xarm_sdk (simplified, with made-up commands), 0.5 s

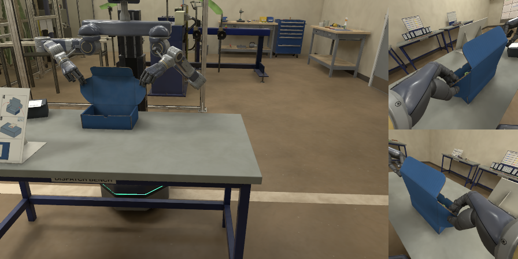R 385 -171 192, 3 50 -86, 90 36 24, 0, tips 17 39 124, 26 53 125, 8 49 123, -10 40 60, -21 40 55. L 397 152 192, -1 -50 -87, -88 41 -23, 0, tips 17 -38 124, 29 -52 125, 6 -49 122, -10 -40 61, -21 -40 55. Base. Camera 1927 407 601, -92 1 -40, 0 100 2
right.set_servo_cartesian([384.6, -171.3, 191.9, 164.4, -26.1, 118.5])
right.set_gripper_position(0)
right.move_thumb(16.7, 38.5, 123.7)
right.move_index(26.2, 52.9, 125.4)
right.move_middle(8.1, 49.5, 122.7)
right.move_ring(-9.5, 39.9, 60.2)
right.move_little(-20.5, 39.7, 54.5)
left.set_servo_cartesian([396.9, 151.6, 191.6, -165.2, -26.2, -121.6])
left.set_gripper_position(0)
left.move_thumb(17.1, -38.2, 124.1)
left.move_index(29.1, -52.2, 125.5)
left.move_middle(5.9, -49.0, 122.4)
left.move_ring(-9.6, -40.0, 61.4)
left.move_little(-20.6, -39.7, 55.2)
base.move(0.0, 0.0, 0.0)

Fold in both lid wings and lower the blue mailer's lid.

right.set_servo_cartesian([386.6, -171.1, 191.4, 164.3, -26.1, 118.7])
right.move_thumb(18.7, 65.2, 111.2)
right.move_index(19.7, 38.0, 118.4)
right.move_middle(5.5, 40.3, 117.5)
right.move_ring(-10.0, 41.2, 56.6)
right.move_little(-20.6, 39.8, 52.2)
left.set_servo_cartesian([397.0, 150.9, 192.2, -164.6, -26.0, -122.4])
left.move_thumb(18.4, -66.9, 110.4)
left.move_index(19.0, -36.0, 118.0)
left.move_middle(5.5, -41.5, 118.5)
left.move_ring(-9.5, -40.9, 57.3)
left.move_little(-21.0, -40.7, 51.6)
base.move(0.0, -0.1, 0.0)
